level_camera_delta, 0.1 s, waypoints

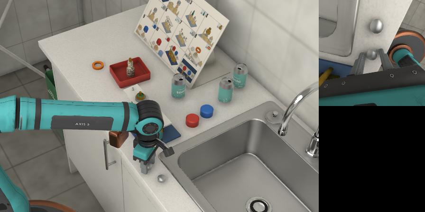R -16 1320 1051, 0 100 0, -46 0 -89, 38. Camera 1335, 1 71 71, 100 -2 0

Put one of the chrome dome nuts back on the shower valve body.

R500499501500501500475
